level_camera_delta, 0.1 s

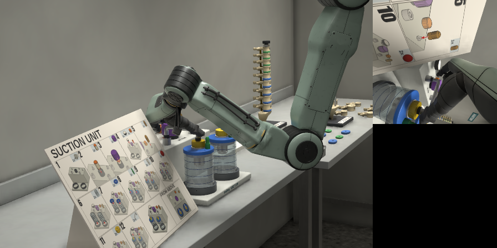R -42 381 1646, 39 63 68, -87 0 50, 81, tips 20 -13 147, 20 123 149, 8 53 90, -13 49 80. Base. Camera 568, -1 22 98, 100 4 0

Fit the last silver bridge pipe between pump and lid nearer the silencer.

R502477510500498500501t500499500i500502500m500500500r500500500 B500500500
